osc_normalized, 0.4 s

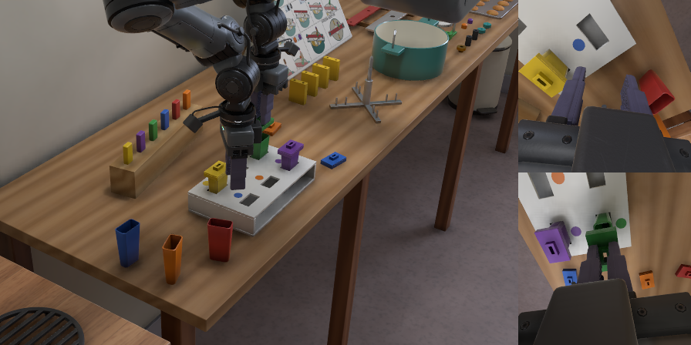R 330 -17 147, 0 0 -100, 100 -5 0, 12. L 274 189 124, 0 0 -100, -64 77 0, 44. Base. Camera -379 1350 969, 39 -75 -53, -88 -48 4

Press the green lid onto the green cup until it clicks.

[-0.002, 0.002, 0.005, 0.000, 0.000, 0.000, 1.00, -0.119, 0.420, -0.008, -0.003, -0.001, -0.417, 0.06, 0.000, 0.000, 0.000]
